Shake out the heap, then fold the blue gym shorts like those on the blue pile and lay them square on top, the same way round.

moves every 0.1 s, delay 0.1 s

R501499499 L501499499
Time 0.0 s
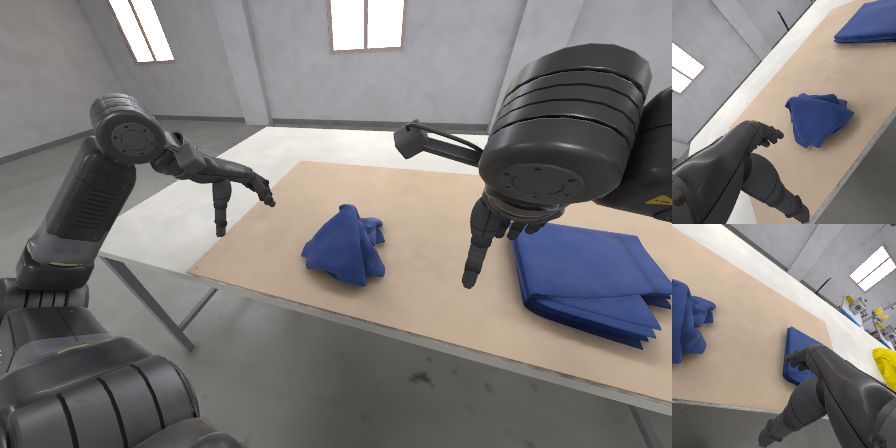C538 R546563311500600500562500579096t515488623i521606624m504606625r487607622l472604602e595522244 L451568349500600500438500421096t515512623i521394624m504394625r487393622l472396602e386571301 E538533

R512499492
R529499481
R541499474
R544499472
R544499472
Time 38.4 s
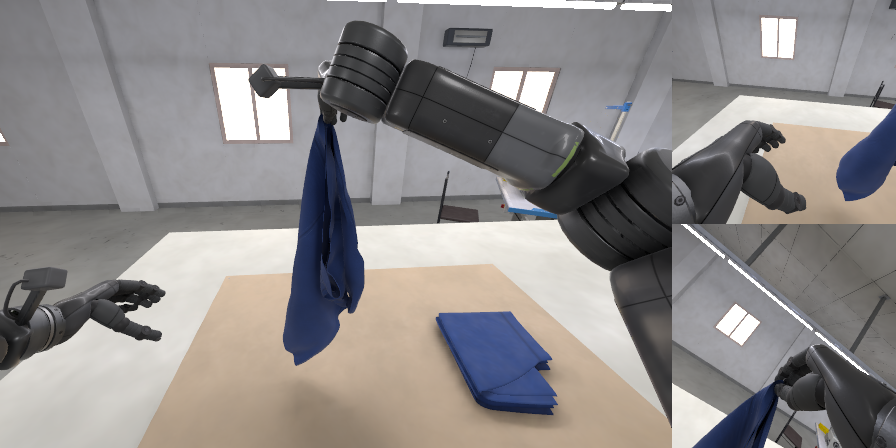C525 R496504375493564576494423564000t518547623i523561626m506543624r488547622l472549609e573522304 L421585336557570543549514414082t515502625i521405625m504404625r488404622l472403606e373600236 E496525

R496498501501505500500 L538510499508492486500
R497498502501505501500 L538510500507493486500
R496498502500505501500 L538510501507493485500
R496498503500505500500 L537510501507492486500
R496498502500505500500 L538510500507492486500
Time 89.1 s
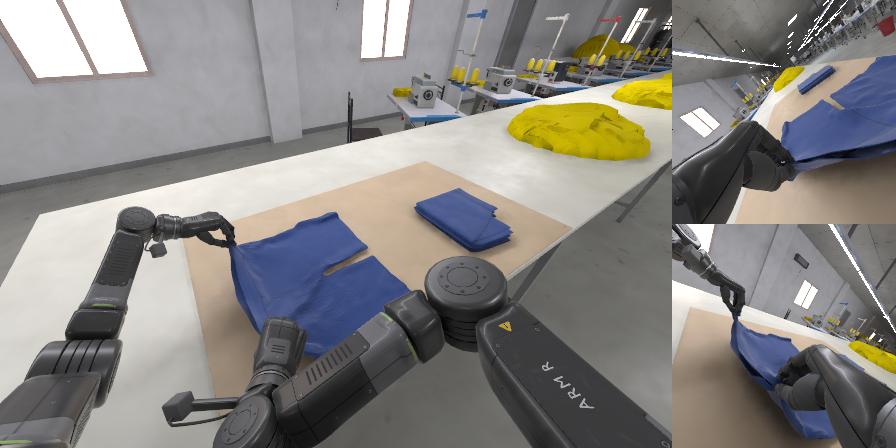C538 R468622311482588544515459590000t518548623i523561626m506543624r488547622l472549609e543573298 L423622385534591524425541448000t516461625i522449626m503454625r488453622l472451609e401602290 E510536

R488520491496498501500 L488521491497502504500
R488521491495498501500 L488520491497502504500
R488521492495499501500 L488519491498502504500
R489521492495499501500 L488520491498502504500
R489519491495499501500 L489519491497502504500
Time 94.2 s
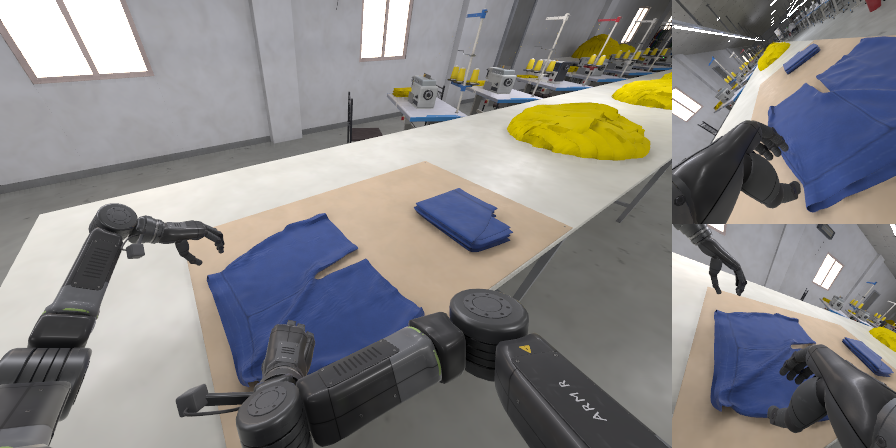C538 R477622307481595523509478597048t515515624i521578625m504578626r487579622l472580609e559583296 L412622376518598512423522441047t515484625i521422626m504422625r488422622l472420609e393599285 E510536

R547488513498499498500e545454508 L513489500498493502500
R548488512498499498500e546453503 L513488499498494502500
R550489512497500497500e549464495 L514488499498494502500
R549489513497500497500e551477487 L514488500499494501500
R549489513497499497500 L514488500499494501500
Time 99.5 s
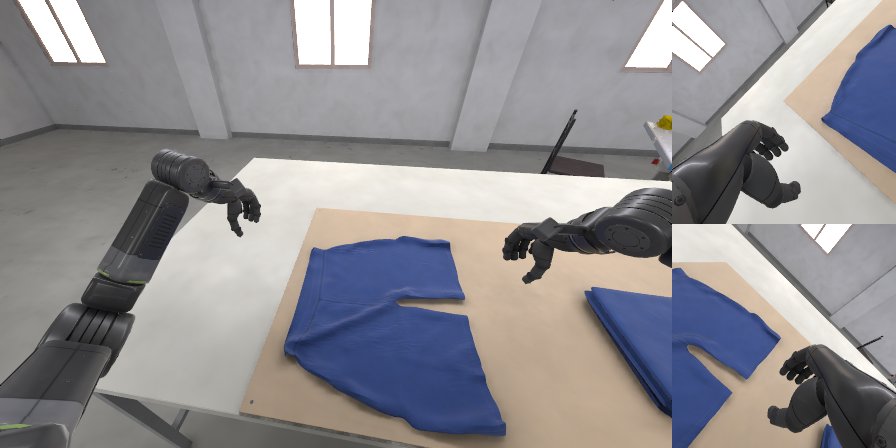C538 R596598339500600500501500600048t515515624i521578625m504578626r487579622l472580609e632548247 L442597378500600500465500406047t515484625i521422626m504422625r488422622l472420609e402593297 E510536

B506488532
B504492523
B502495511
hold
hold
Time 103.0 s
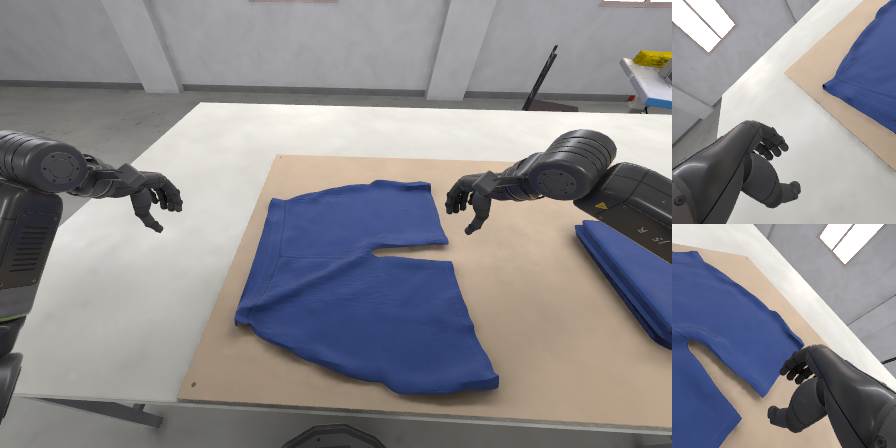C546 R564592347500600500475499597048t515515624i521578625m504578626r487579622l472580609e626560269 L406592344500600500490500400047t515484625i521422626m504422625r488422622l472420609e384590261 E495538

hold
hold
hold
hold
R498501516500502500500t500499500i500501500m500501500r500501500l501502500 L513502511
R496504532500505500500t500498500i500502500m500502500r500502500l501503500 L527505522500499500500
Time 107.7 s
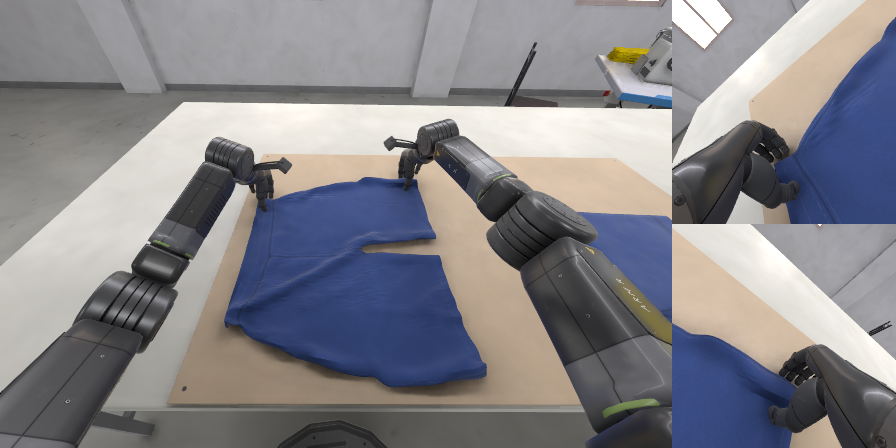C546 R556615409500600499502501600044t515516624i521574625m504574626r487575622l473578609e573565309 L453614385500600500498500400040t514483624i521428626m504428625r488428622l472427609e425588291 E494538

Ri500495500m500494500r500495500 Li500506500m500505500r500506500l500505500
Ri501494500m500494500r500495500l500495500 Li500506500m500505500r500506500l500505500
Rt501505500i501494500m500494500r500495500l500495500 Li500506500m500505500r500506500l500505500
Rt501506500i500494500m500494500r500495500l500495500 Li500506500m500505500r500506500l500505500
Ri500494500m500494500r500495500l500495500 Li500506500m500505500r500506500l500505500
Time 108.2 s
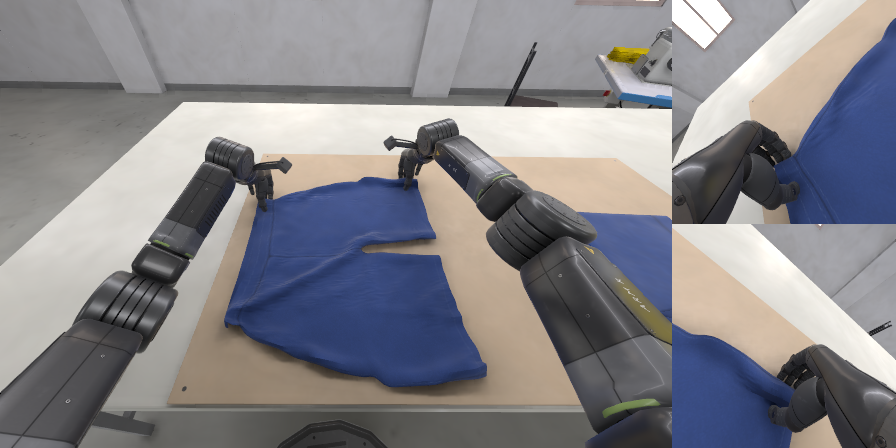C546 R556615409500600499501501600033t514517624i521565626m504565626r487567622l472570609e573565309 L454614385500600500498500400032t514484624i521437626m504436625r488438622l472436609e426588291 E494538

Rt501507500i500494500m500494500r500495500l500495500 Li500507500m500505500r500506500l500505500
Rt501507500i500494500m500494500r500495500l500495500 Li500507499m500505500r500506499l500505500
Rt500508500i500494500m500494500r500495500l500495500 Li500508499m500505500r500506499l500505500
Rt500502500i500494500m500494500r500495500l500495500 Li500507500m500505500r500506500l500505500
Ri500494499m500494499r500495500l500495500 Li500505500m500505500l501505500
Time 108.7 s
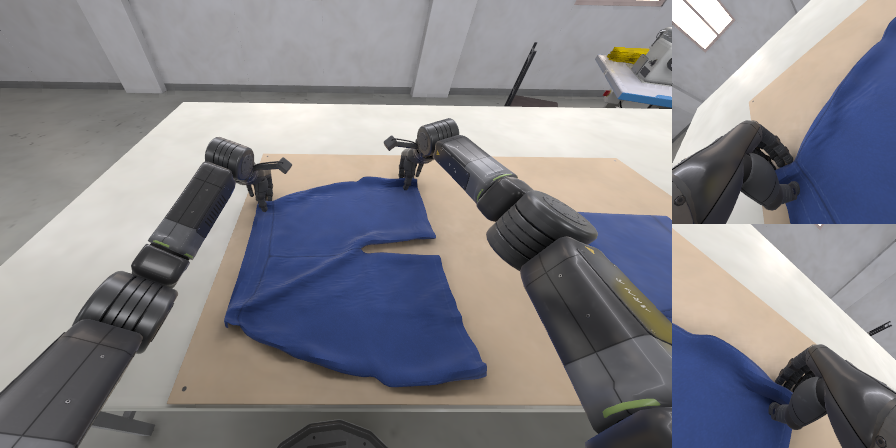C546 R556615409500600499501501600021t515520625i521556626m504556626r487559622l472562609e573565309 L453614385500600500498500400023t514484624i521447626m504444625r488447622l472444609e425588291 E494538

Ri500493499m500494499r500494500l500495500 Li500506499m500505500r500505500l501505500
Rm500494500r500494500l500494500 Li500505499m500505500r500505500l500505500
Ri500495499m500495500r500494500l500494500 Li500504499m500506500l500504500
Rt501511498i499498499m500499499r500494500l500493500 Lt501489500i500503499m500502499
Rt502524495i499492497m501496497l501494500 Lt502476496i499509496m501504497
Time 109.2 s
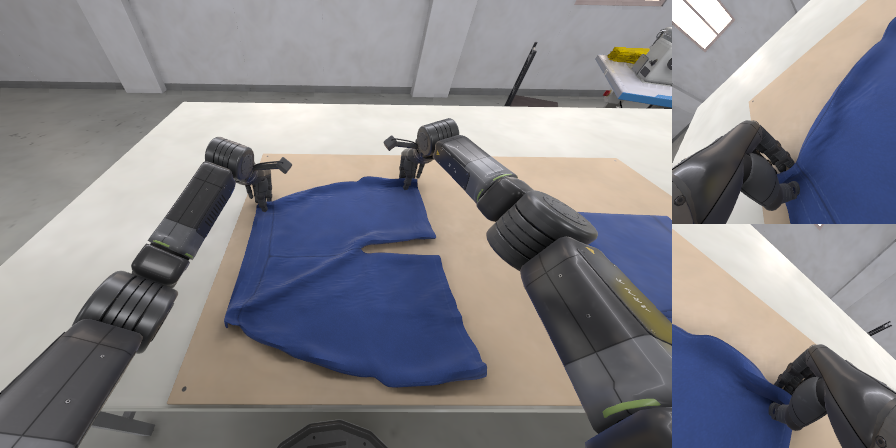C546 R556615409500600499501501600013t515520625i521548625m504548625r487549622l472553610e573565309 L454614385500600500498500400016t514484624i521453624m504452625r487453622l472450609e425588291 E494538

Rt503535489i498487494m501494496 Lt504464491i498515493m501507496
Rt503533488i498485493m501492496 Lt504464488i498515492m501509496
Rt502529488m500492496 Lt505469489m500508497
Rt502530488m500491496 Lt505468489m500508497
Rt502530488i496484492m501490496 Lt505468488m500508496
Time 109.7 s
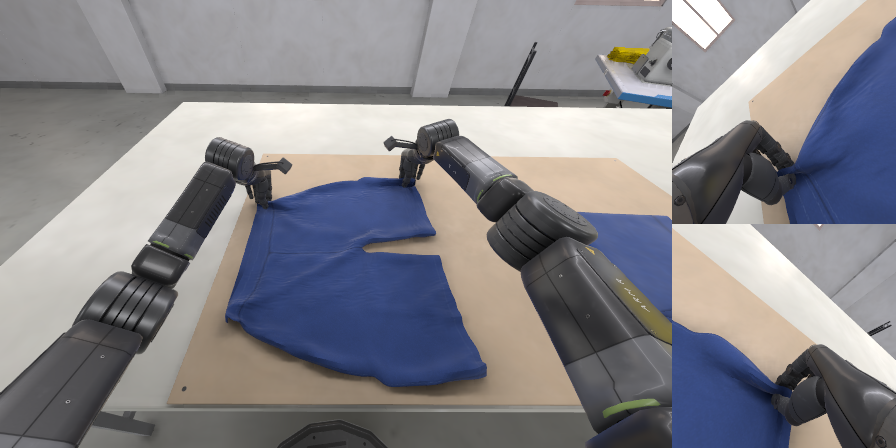C546 R556615409500600500501500600000t516532623i522546624m503547625r487547622l473549609e573565309 L454614385500600500498500400002t514472623i521455624m504454624r487453622l472451609e425588290 E494538

Rt503531488m502491496 Lt505467488
Rt503532487
R500502499
R500497498 L498503498
R500490497501500499500t503533486 L499498498501499500500
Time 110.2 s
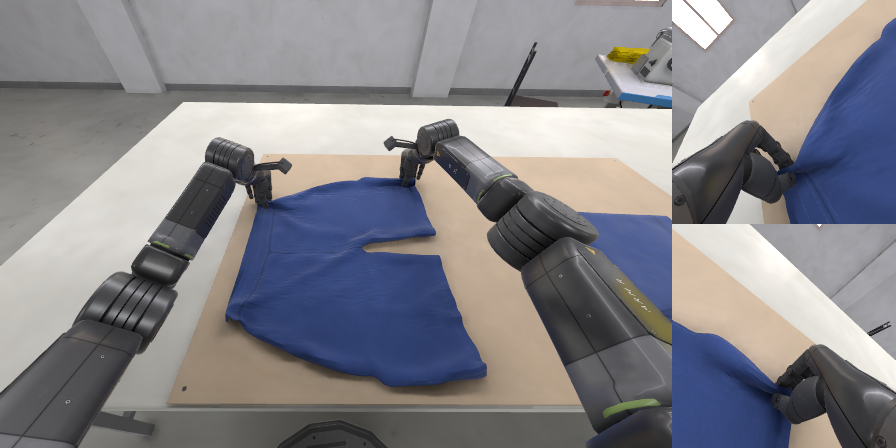C546 R556615409500600500501500600000t516532624i522547625m504547625r487547622l473549609e574565308 L453614385500600500498500400002t514471624i521454624m507454625r487453622l472451609e425588290 E494538

R500483496502500500500 L499494497502499500500
R500479494502500500500 L499489496503500500500
R500479493502500500500 L500486495
R499480493502500500500 L500486496502500500500
R500479492502500500500 L499487496
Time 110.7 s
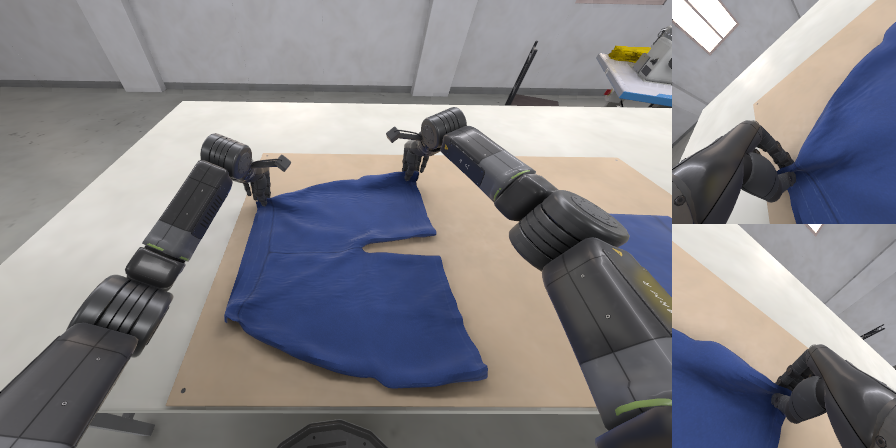C546 R556606406500600503502497600000t516532624i522547625m504547626r487547622l473549609e581562306 L454610383500600503499503400002t514470624i521454624m507454625r487453622l472451609e423589289 E494538

R499476488 L499488495502500500500
R500474484502500500500 L499489494502500500500
R500474483 L499489494502500500500
R500474484501500500500 L500489494
R499473485501500500500 L500489494501500500500
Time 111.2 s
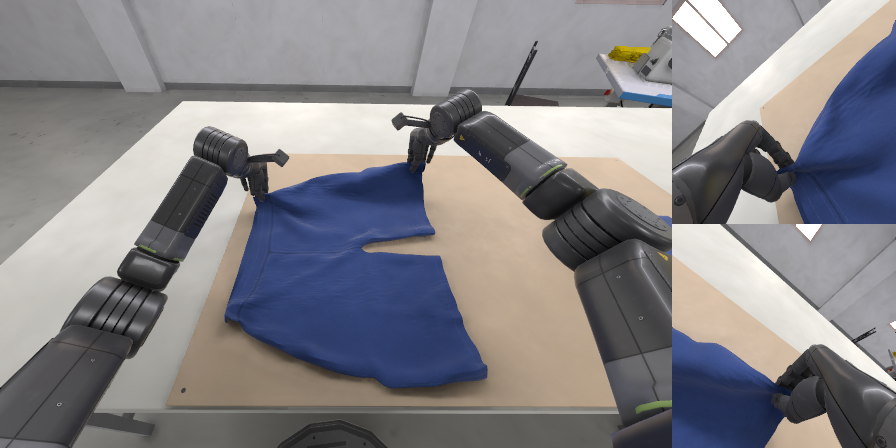C546 R556593400500600506502494600000t516532624i522547625m504547626r487547622l473549609e591559302 L453604381500600506499506400002t514470624i521453624m507454625r488453622l472451609e421589288 E494538

R499474484502500500500 L499489494502500500500
R499475484 L499489494
R499476481502500500500 L499490493502500500500
R499478478 L499491492
R500480476501500500500 L499492491502500500500e492501497
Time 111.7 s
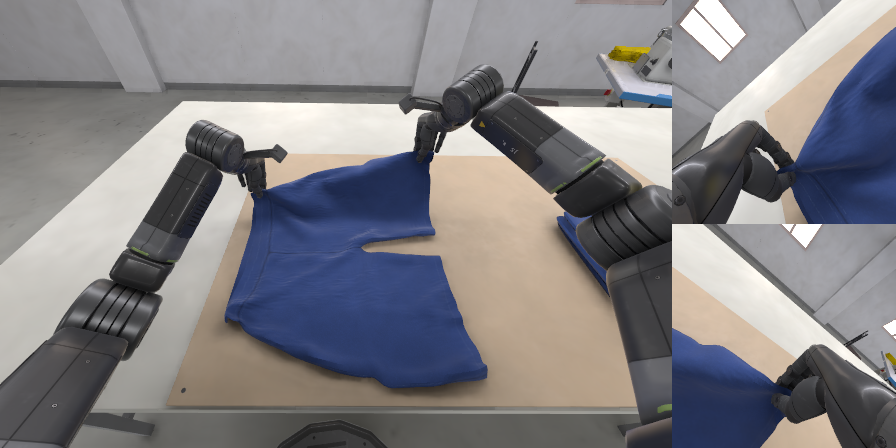C546 R556581391500600510502490600000t516532624i522547625m504547626r487547622l473549609e599555298 L453599378500600510499510400002t514470624i521453624m508454625r488453622l472451609e419589287 E494538

R499480476501500500500 L500492490
R499481475502500500500 L499492490502500499500
R499480475 L499492491
R499480475501499500500 L499492491502500500500
R499481477501499500500 L500491491
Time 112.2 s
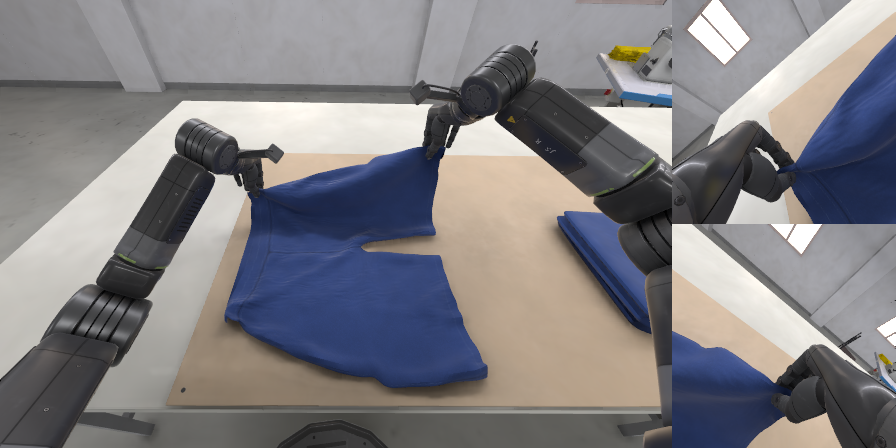C546 R555571378500599513501487599000t516532624i522547625m504547626r487547622l473549609e606552293 L453595374500599513499513401001t514470624i521453624m508454625r487453622l472451609e416590285 E494538

R500487484501500500500 L499494494
L499497497
R499498498
hold
hold
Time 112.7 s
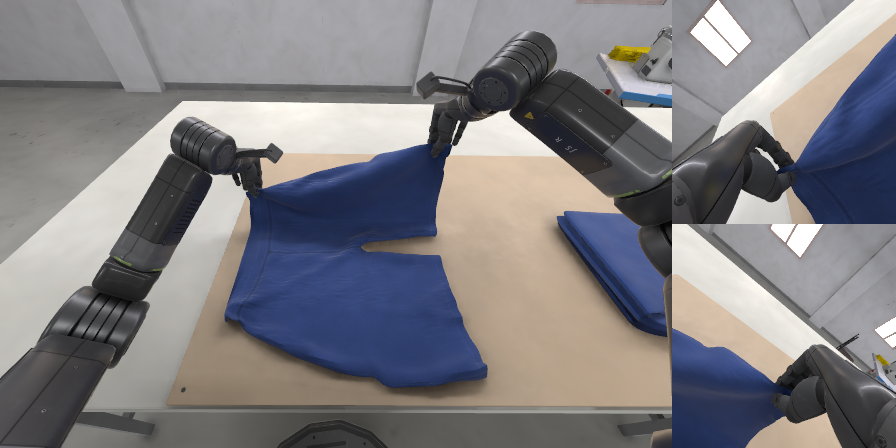C546 R555568374500599514501486599000t516532624i522547625m504547626r487547622l473549609e608551291 L453594372500599513499513401001t514470624i521453624m508454625r487453622l472451609e416590285 E494538

hold
hold
hold
hold
hold
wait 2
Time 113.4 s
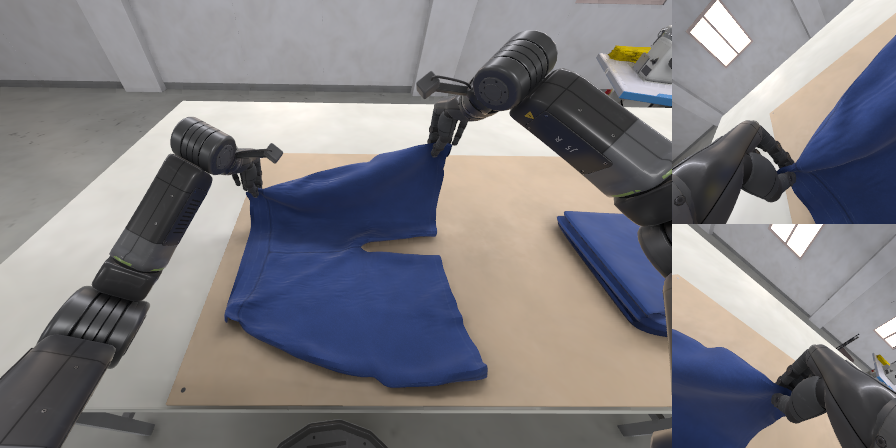C546 R555568374500599514501486599000t516532624i522547625m504547626r487547622l473549609e608551291 L453594372500599513499513401001t514470624i521453624m508453625r488453622l472451609e416590285 E494538

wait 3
B497500500
B489501500
L499498498501500500500 B476503500
B463504500
B451505500
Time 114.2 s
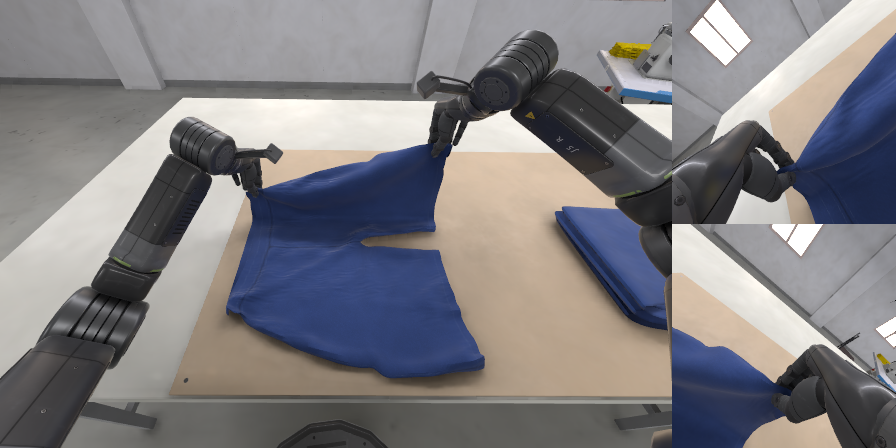C546 R555568373500599513501487599000t516532624i522547625m504547626r487547622l473549609e608551289 L453594371500599514499514401001t514470624i521453624m508454625r488453622l472451609e415590283 E494538

B443506500
B438506500
B438506500
B438506501
B442506500
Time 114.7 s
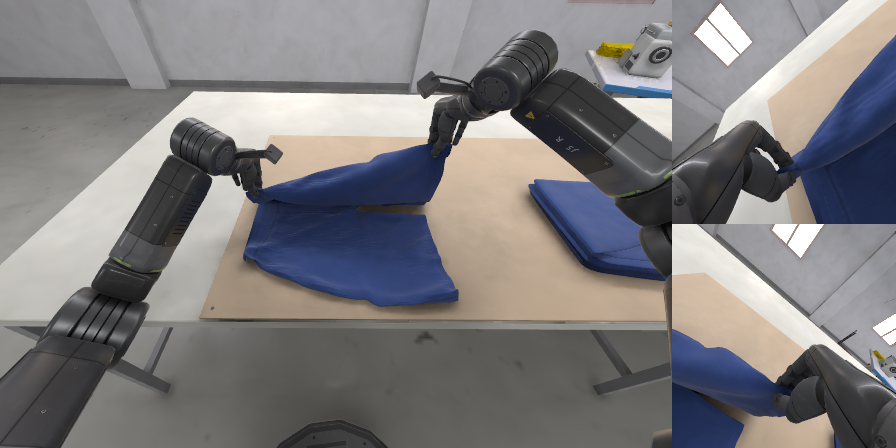C546 R555568374500599514501486599000t516532624i522547625m504547626r487547622l473549609e608551291 L453594372500599514499514401001t514470624i521453624m508453625r487453622l472451609e415590285 E494538

B450505500
R500499500 B462504500
B474503500
B487501500
hold
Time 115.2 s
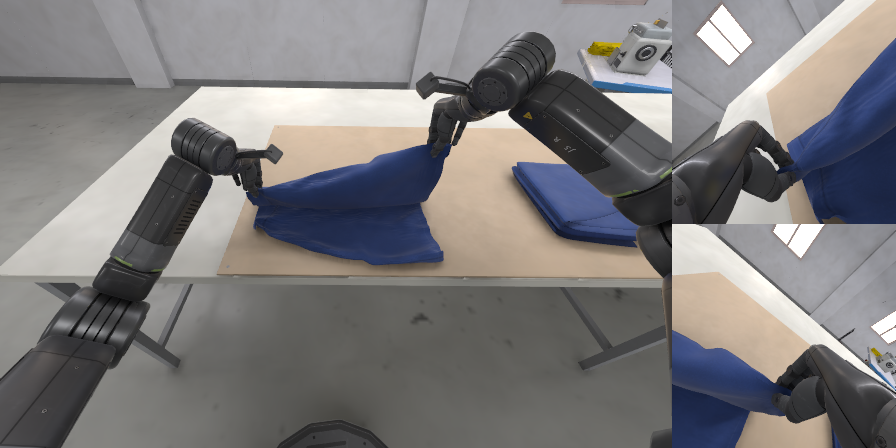C546 R555567375500599514501486599000t516532624i522547625m504547626r487547622l473549609e608552293 L453593373500599514499514401001t514470624i521453624m508453625r488453622l472451609e416591287 E494538

hold
hold
hold
hold
hold
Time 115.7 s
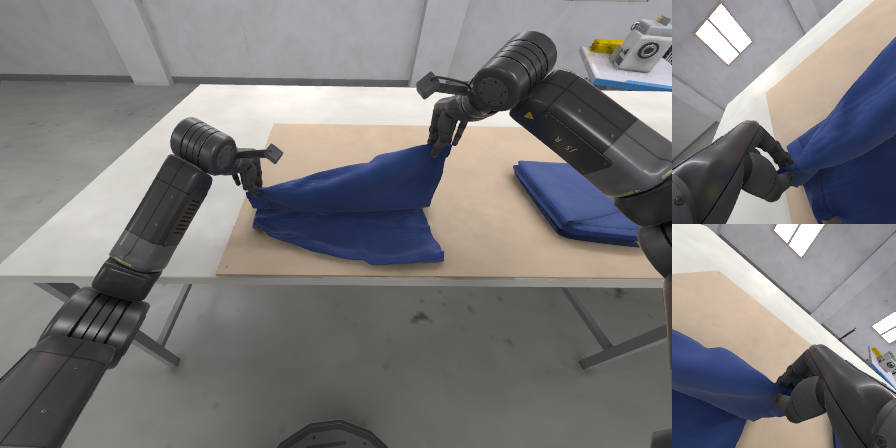C546 R555568374500599514501486599000t516532624i522547625m504547626r487547622l473549609e608551291 L453594372500599514499514401001t514470624i521453624m508453625r488453622l472451609e415590285 E494538

hold
hold
hold
hold
hold
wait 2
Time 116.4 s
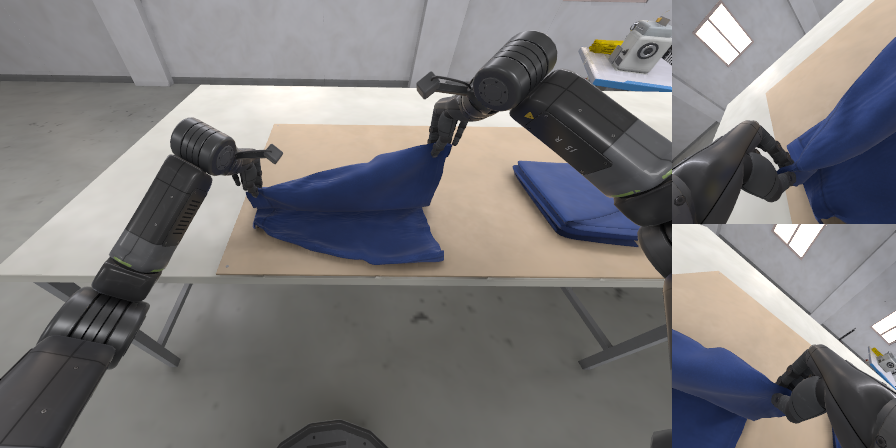C546 R555568374500599514501486599000t516532624i522547625m504547626r487547622l473549609e608551291 L453594372500599514499514401001t514470624i521453624m508453625r488453622l472451609e415590285 E494538

hold
R500505491503499501500 L499501497503500500500
R500511484506498502500 L499502494506500500500
R501514479507498502500 L500503492507500500500
R500513480507498503500 L500502492507500500500
R500515480507497503500 L499503493507500500500
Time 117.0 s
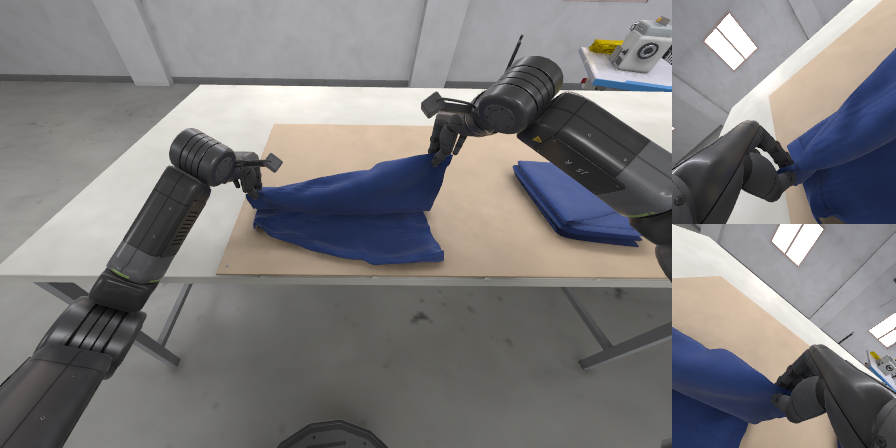C546 R556572368497598522500478598000t516533624i522547625m504547626r487547622l473549609e616556284 L453595371500598522499522402001t514470624i521453624m508453625r488453622l472451609e413595281 E494538

R500515481507497502500 L499503494507500499500
R500514481507498502500 L500503494507500499500
R499514481507498503500 L499503493507500500500
R500516482507497503500 L499504492508500500500
R501518483507497503500 L499504492509500500500
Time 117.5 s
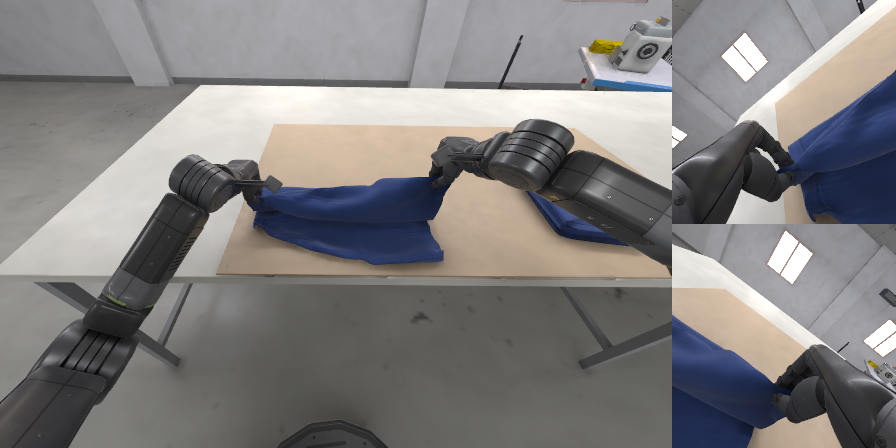C546 R556581360492594534496465594000t516533624i522547625m504547626r487547622l473549609e624560272 L453597368500594534499534406001t514470624i521453625m508453625r488453622l472451609e410601275 E494538

R501518484508497503500 L500505492509500500500
R500518484508496503500 L499505492509500500500
R500519484507496502500 L499505492509500500500
R500518484507497502500 L499504493508500500500
R500513488505497502500 L500503494506500500500
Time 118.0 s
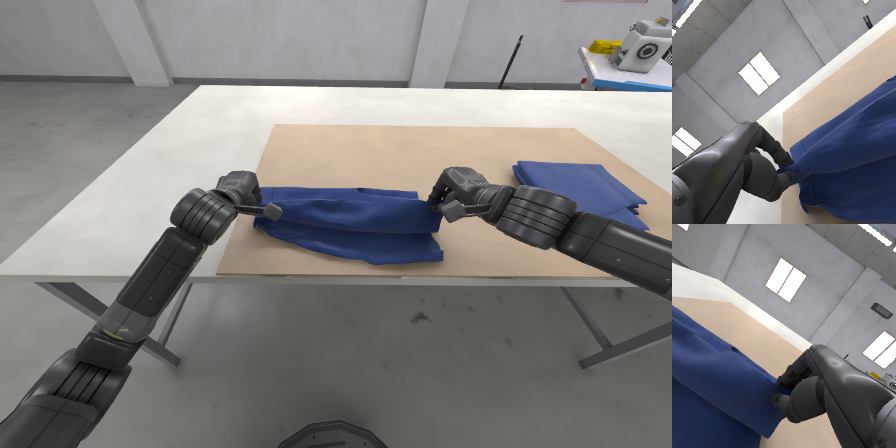C546 R556591352485588546493453588000t516533624i522548625m504547626r487547622l473549609e630562261 L453600365500587549499549413001t514469624i521453625m508453625r488453622l472451609e408608266 E494538

R499508492503498502500e503508490 L499502496504500500500
R499505495502499501500e501512493 L499501497503500500500
R494504496502498500500e499519495 L499501498503500499500
R490501496503497500500e494531495 L499500497503500499500
R494503495503498501500e492543489 L499501497502500500500
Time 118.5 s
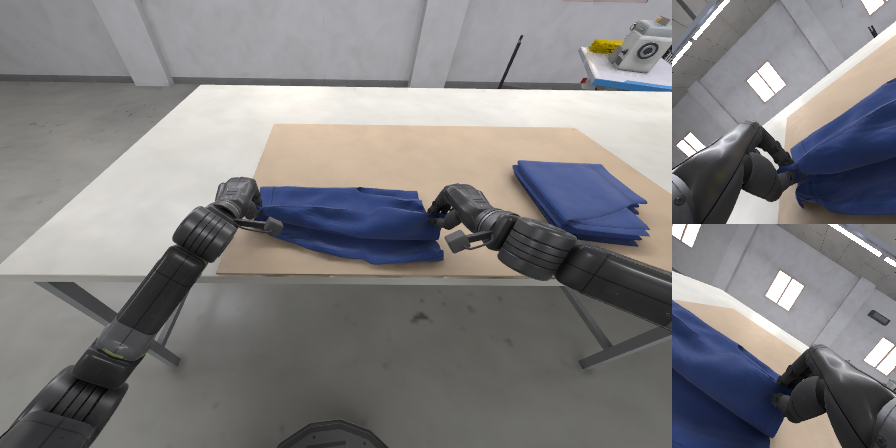C546 R554595349481584550490448585000t517533624i522548625m504547626r487547622l473549609e629571257 L454601364501583555499555417001t515469624i521453625m508453625r488453622l472451609e407611262 E494538

R506506494502501501500e492544481 L499501497502500500500
R510505496e495528484 L500500498502500500500
Re498510493
hold
hold
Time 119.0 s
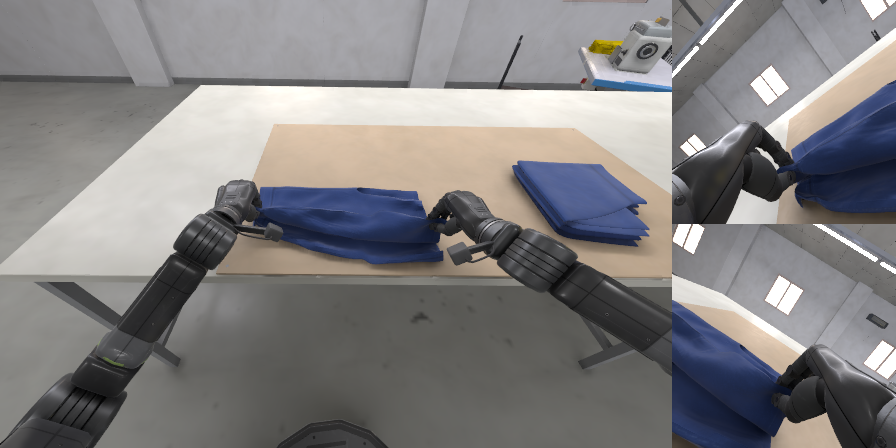C546 R556597348480583552491446583000t517533624i522548625m504547626r487547622l473549609e627583251 L454601364501582558499558418001t515469624i521453625m508453625r488453622l472451609e407612262 E494538

hold
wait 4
R499503495500499501500 L499501496
R500507491499497501500 L500504494
R500509489499496502500 L500506493
R500509489499496502500e504498487 L500505494
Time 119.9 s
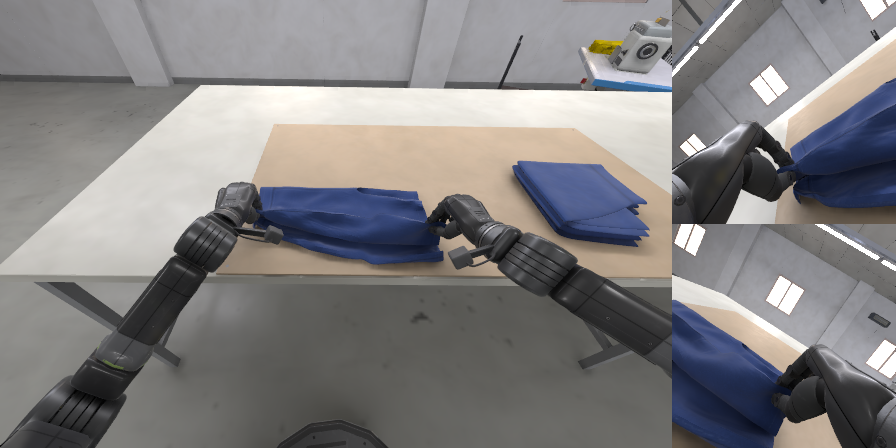C546 R556599346478583551489446584000t517533624i522548625m504547626r487547622l473549609e629581248 L454603362501582557499557418001t515469624i521453625m508453625r488453622l472451609e407613260 E494538

R500510490498497502500e501503488 L499505494
R500510490497497501500e501504489 L500506494
R500510490497496501500e501505489 L500506494
R499510490498496501500e500505489 L500505494
R500505494499498501500e500503493 L499502496
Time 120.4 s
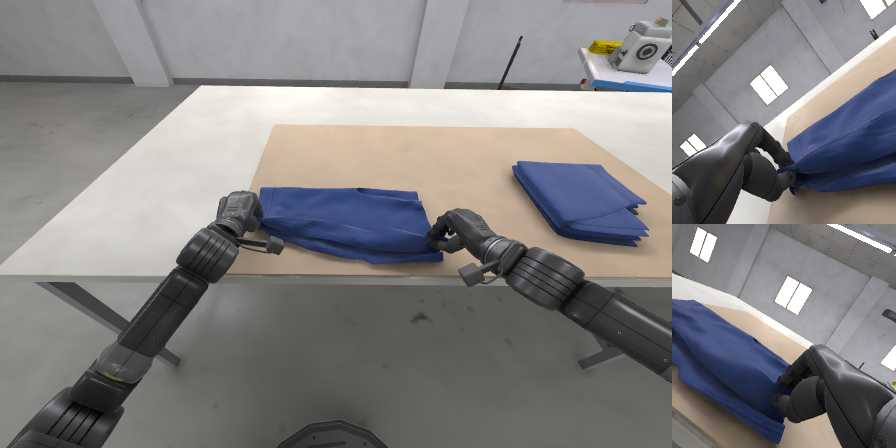C546 R556605340472585545485449585000t517533624i522548625m504547626r487547622l473549609e629583242 L454606359501582557499557418001t515469624i521453625m508453625r488453622l472451609e407614256 E494538

R499501497e500501497
hold
hold
hold
hold
R500488508502500500500e495509504 L499492505502500500500
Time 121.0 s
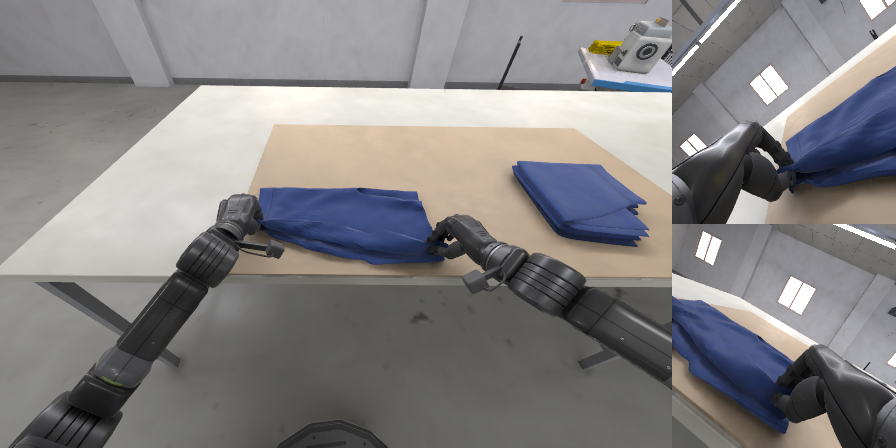C546 R556607339471585545485450585000t517533624i522548625m504547626r487547622l473549609e629583241 L454607359501582557499557418001t515469624i521453625m508453625r488453622l472451609e406615256 E494538

R500477517505501500500e492513510 L499486511505500500500
R499472521506501500500e493509515 L499483514506500500500
R498473520506501500500 L499483514506500500500
R499473520506501501500 L499482514506500500500
R499473520507501501500 L499483513507500500500
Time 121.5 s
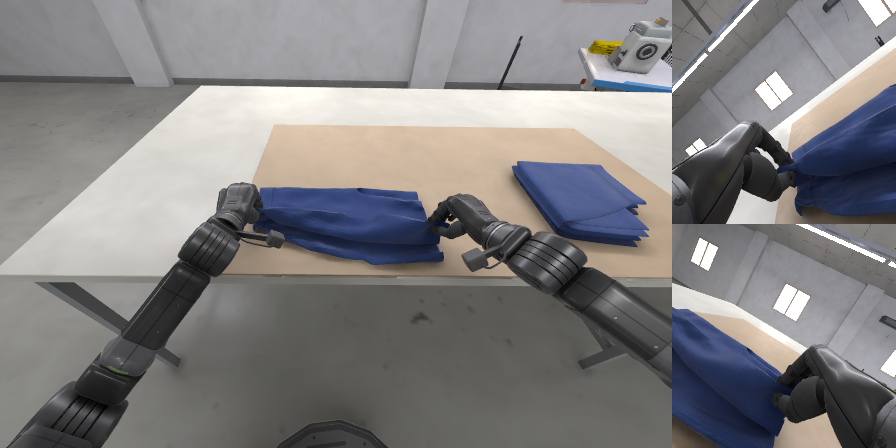C546 R556595349471581552486443581000t517533624i522548625m504547626r487547622l473549609e626588249 L454600366501577564499564423001t515469624i521453625m508452626r488453622l472451609e408613261 E494538

R499473520507501500500 L499483513507500500500
R499473520506501500500 L499482514506500500500
R499473520506501501500 L498483514506500500500
R499473520506501501500 L498483513506500499500e502494510
R499472520507501500500 L499483513506500499500
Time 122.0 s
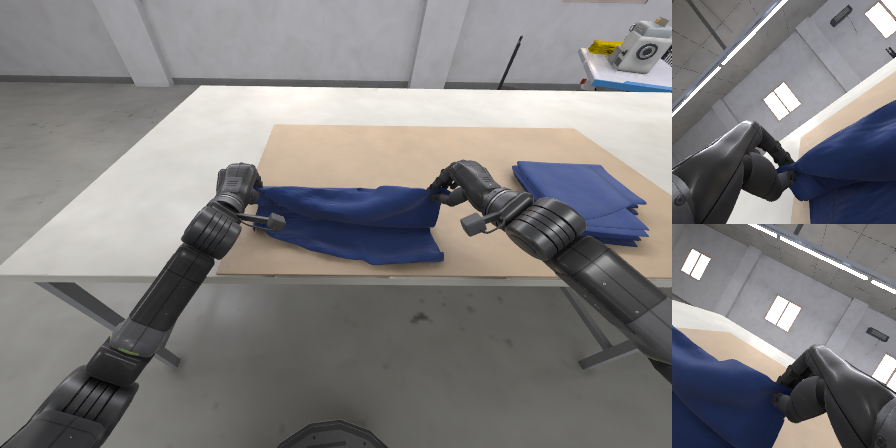C546 R556582360471574561488434574000t517533624i522548625m504547626r487547622l473549609e622589259 L454591374501569572499572431001t515469624i521453625m508452626r488453622l472451609e411611265 E494538

R499473520507501500500 L499483514507500500500
R499479522508501501500 L499487515507500500500
R499484525509501501500 L499490516507500500500
R499487527509501501500 L499492517507500500500
R499486528509502501500 L499492517508500500500
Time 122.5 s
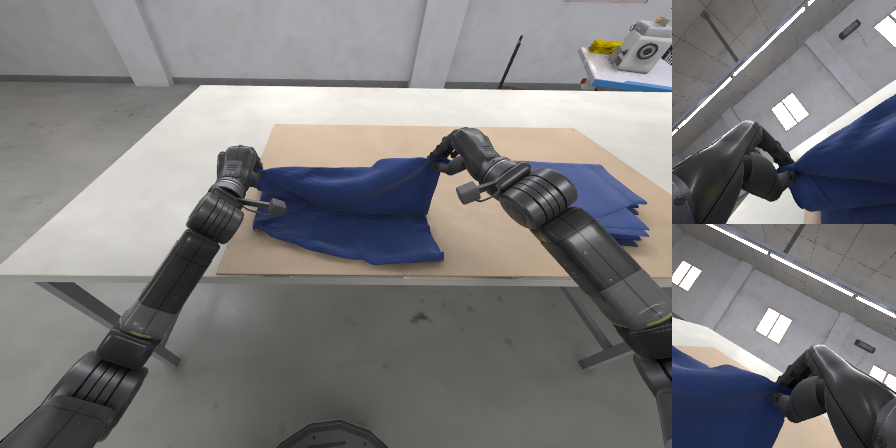C546 R556571373472565571490425565000t517533624i522548625m504548626r487547622l473549609e615591268 L454584382501560580499580440001t515469624i521453625m508452626r488453622l472451609e415609270 E494538

R499487527510502501500 L498493517508500500500
R498487526510502501500 L498493517508500500500
R499487526509502501500 L498492517507500499500
R499486527509501501500 L499492517507500499500
R499487527510501501500 L499492517508500500500
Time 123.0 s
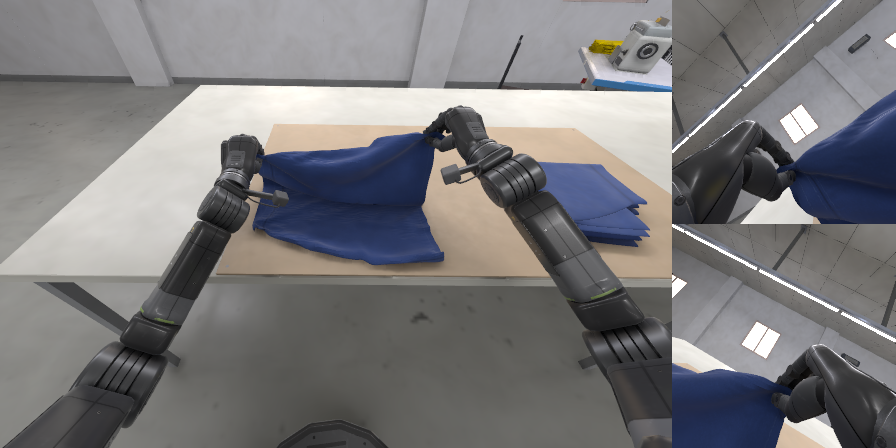C546 R556564389473552581493415552000t517533624i522548625m504548626r487547622l473549609e606594277 L454580392501549587500587451001t515468624i521452625m508452626r488453622l472451609e422609273 E494538

R499487527510502501500 L499493517508500500500
R499487527509502501500 L499492517507500500500
R499487525509502501500 L499493516507500500500
R499491515 L499495509
L499498502
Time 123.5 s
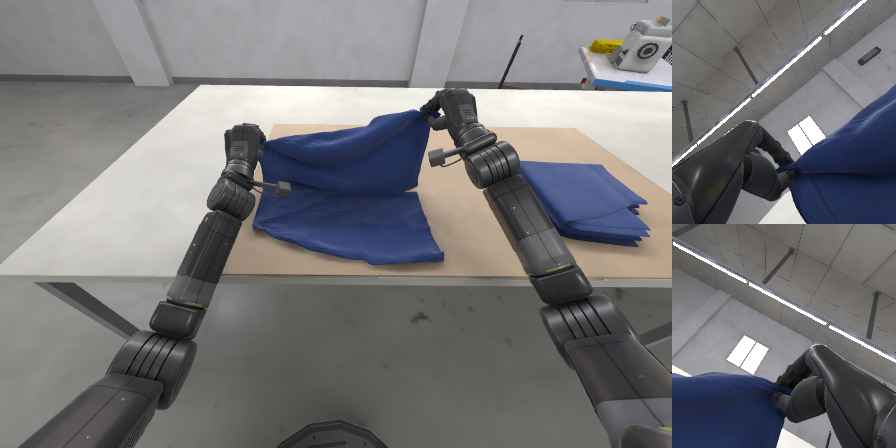C546 R556558404475538589495408538000t517533624i522548625m504548626r487547622l473549609e594595286 L454577402502538592500592462001t515468623i521452625m508452626r488453622l472451609e433608277 E494538

R499497498501500500500
hold
hold
hold
R500499499
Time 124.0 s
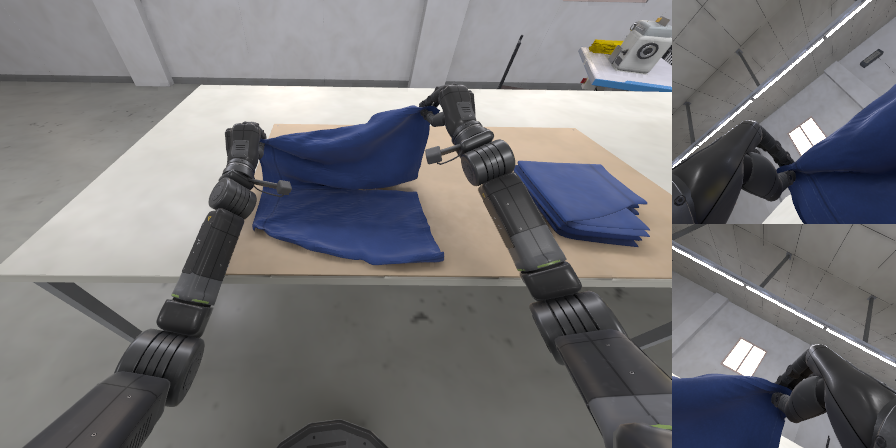C546 R556557404475537589495407537000t517533624i522548625m504548626r487547622l473549609e594595286 L454577402501538593499593462001t515468623i521452625m508452626r488453622l472451609e433608277 E494538

hold
hold
hold
hold
hold
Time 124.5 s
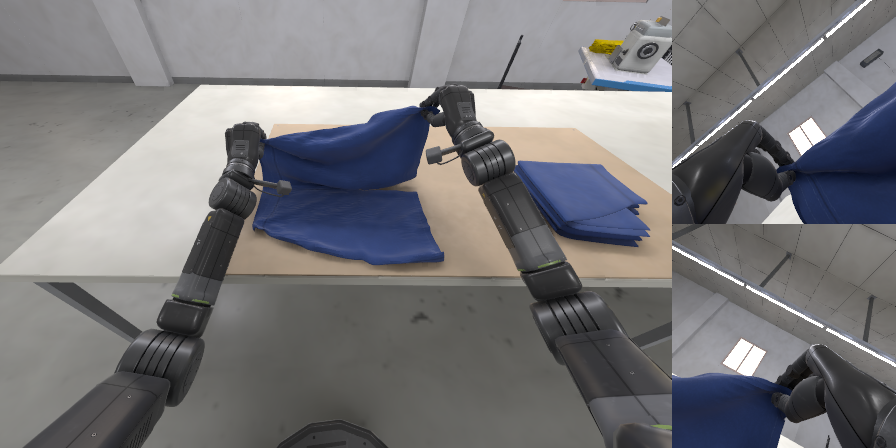C546 R556557404475537589496407537000t517533624i522548625m504548626r487547622l473549609e594595286 L454577402501538593500593462001t515468623i521452625m508452626r488453622l472451609e433608277 E494538

hold
hold
hold
hold
hold
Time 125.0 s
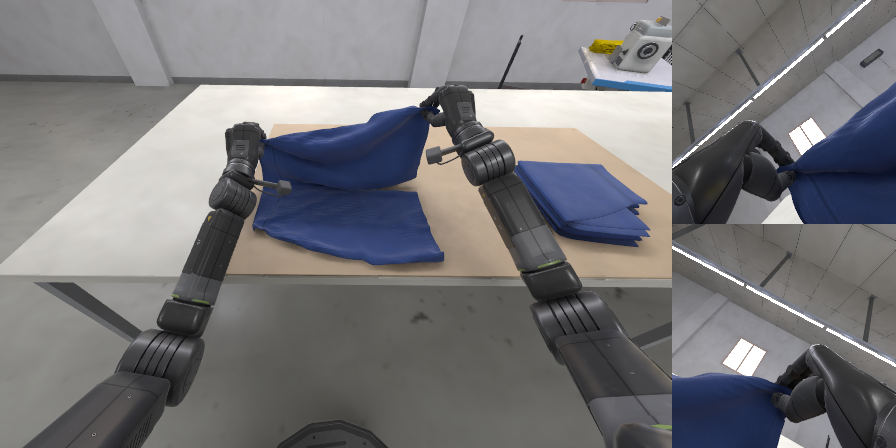C546 R556557404475537589496407537000t517533624i522548625m504548626r487547622l473549609e594595286 L454577402501538593500593462001t515468623i521452625m508452626r488453622l472451609e433608277 E494538

hold
hold
hold
hold
hold
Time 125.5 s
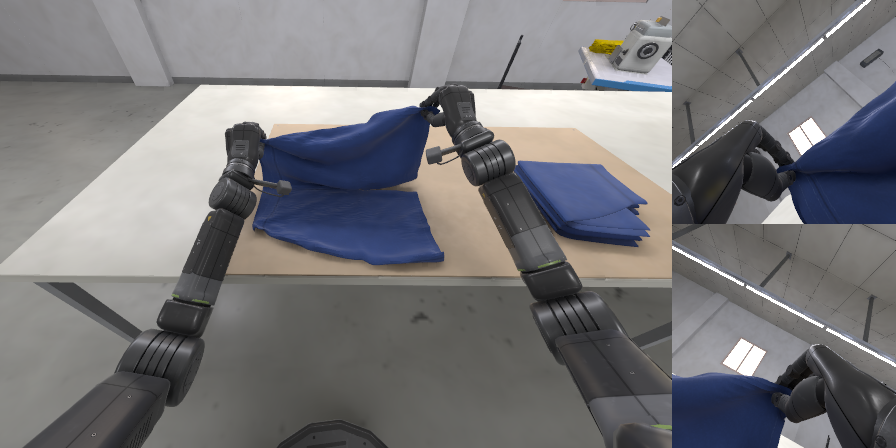C546 R556557404475537589495407537000t517533624i522548625m504548626r487547622l473549609e594595286 L454577402501538593500593462001t515468623i521452625m508452626r488453622l472451609e433608277 E494538

R499499497 L498499497
R499503486499499500500 L498501490
R500508473498497500500 L499505482
R500511466498496500500 L500506477499500500500e487511485
R500511466498496501500 L500506477e486510485
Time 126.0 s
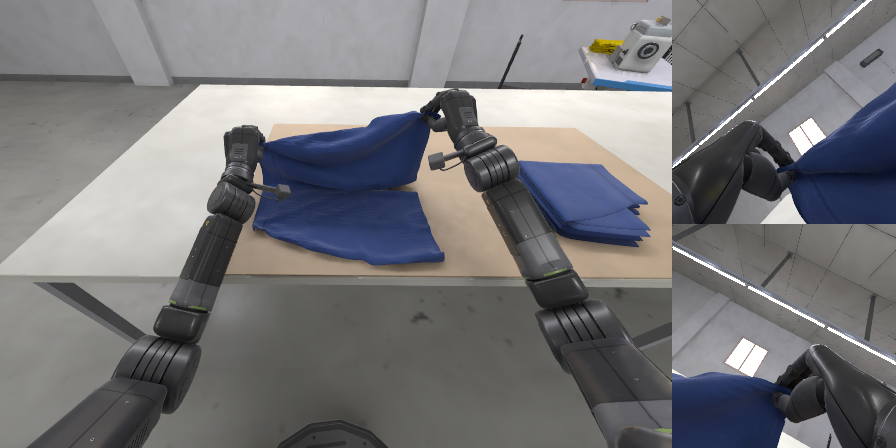C546 R556560397472539588495408539000t517533624i522548625m504548626r487547622l473549609e599598279 L454579397501538592500592462001t515468623i521452625m508452626r488453622l472451609e430612272 E494538

R499512467498497501500 L499506478499500500500
R499512467497497500500 L499507478499500500500
R499511468497496500500 L500506478499500500500
R500511469498496501500 L499507478499500500500
R500515472497496501500e510507475 L499509481498500500500
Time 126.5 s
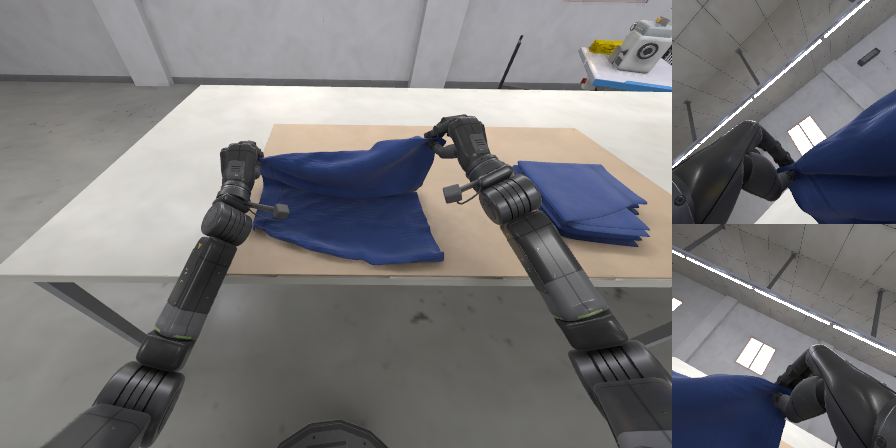C546 R556567380467542584493410543000t517533624i522548625m504548626r487547622l473549609e607603265 L454583386501540592499592460001t515468623i521452625m508452626r488453622l472451609e425617264 E494538

R500518477496496500500e509505478 L499510484497500500500
R500519480496495500500e512500479 L499511486496500500500
R500520480496495501500e515496479 L500512485496500500500
R500519480496495501500e516493480 L500511485496500500500
R500519480496495500500e516491480 L499511485496500500500
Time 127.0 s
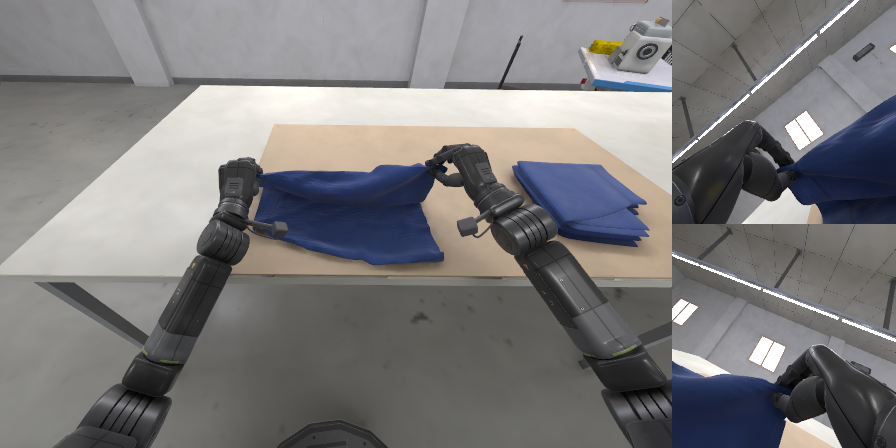C546 R556578368459547578491413548000t517533624i522548625m504548626r487547622l473549609e614603254 L454589378501546589499589454001t515468623i521452625m508452626r488453622l472451609e421620258 E494538

R500519480496495500500e515490481 L499511486496500500500
R500520480496495501500e515489481 L499512485496500500500
R500520480496495501500e514489482 L499512485496500500500
R500519480496495500500e513489483 L499511486496500500500
R500517484496497500500 L500510489496500500500
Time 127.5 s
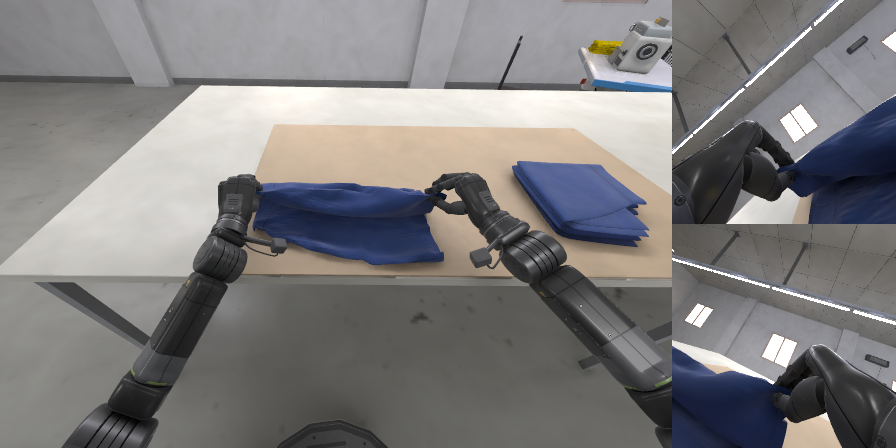C546 R556589358452552571487416553000t517533624i522548625m504548626r487547622l473549609e620598244 L453596371501552585499585448001t515468624i521452625m508452626r488453622l472451609e417622252 E494538

R500516488496499499500 L499510492496500500500
R499515491497499499500 L499509494496500500500
R499516491497499499500 L499509494495500500500
R499516490496500499500 L500509494495500500500
R500516490496500499500 L499509494495500499500
